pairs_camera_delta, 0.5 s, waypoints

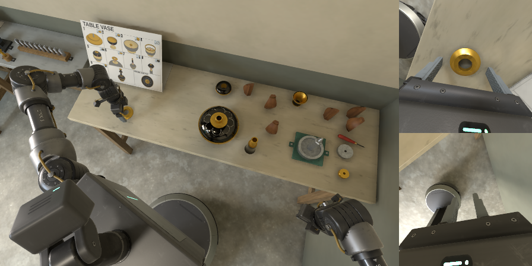R 383 312 843, 5 36 93, 85 47 -23, 34. L -388 -116 1210, 5 35 93, -10 -93 36, 102. Base. Camera 1098, -5 -35 -93

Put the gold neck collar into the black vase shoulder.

R: position x=+0 y=+0 z=+0 | L: position x=+1 y=+6 z=+15 rotation rx=+0.1 ry=+0.1 rz=-0.1 | base forward=+0 left=+0 turn_left=+0.0
